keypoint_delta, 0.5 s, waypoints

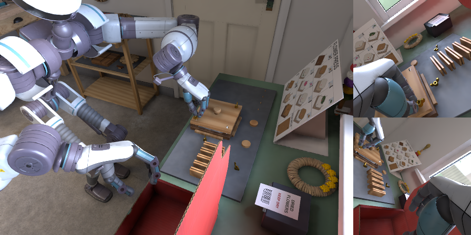R -133 531 345, 42 88 -21, 86 -31 42, 46, tips 22 25 153, 30 92 154, 6 91 154. L 38 653 743, 3 100 0, -91 3 41, 0, tips 22 -50 153, 26 -68 155, 9 -56 79. Base. Camera 740, -5 67 74, 100 7 0

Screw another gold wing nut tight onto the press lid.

R501501500495500498503498502t500500500i500501500m500500500 L504500498500500501494500492t504484494i502514494m500500500 B500500500
